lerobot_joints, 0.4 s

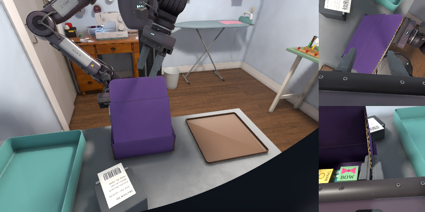R joints 53 47 -122 104 60 -43 -119, 511 -163 936, 92 10 -37, 11 -99 -1, 2. L joints 114 25 -111 105 -50 11 -64, 497 -28 1137, 18 -37 -91, -86 -51 4, 63. Torso joints 855. Base. Camera 1003 -33 1371, -79 8 -60, 9 100 1
{"right_j1.pos": 52.9, "right_j2.pos": 47.1, "right_j3.pos": -121.8, "right_j4.pos": 103.7, "right_j5.pos": 59.7, "right_j6.pos": -43.1, "right_j7.pos": -119.0, "right_grip.pos": 2, "left_j1.pos": 113.7, "left_j2.pos": 25.0, "left_j3.pos": -111.3, "left_j4.pos": 104.5, "left_j5.pos": -50.0, "left_j6.pos": 10.7, "left_j7.pos": -64.4, "left_grip.pos": 57, "t1.pos": 854.9, "forward.pos": 0.0, "left.pos": 0.0, "turn_left.pos": 0.0}

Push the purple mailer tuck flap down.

{"right_j1.pos": 53.0, "right_j2.pos": 47.2, "right_j3.pos": -121.8, "right_j4.pos": 103.7, "right_j5.pos": 59.0, "right_j6.pos": -42.8, "right_j7.pos": -118.3, "right_grip.pos": 0, "left_j1.pos": 112.1, "left_j2.pos": 14.7, "left_j3.pos": -116.3, "left_j4.pos": 85.9, "left_j5.pos": -47.7, "left_j6.pos": 28.4, "left_j7.pos": -83.8, "left_grip.pos": 57, "t1.pos": 855.0, "forward.pos": 0.0, "left.pos": -0.1, "turn_left.pos": 0.0}
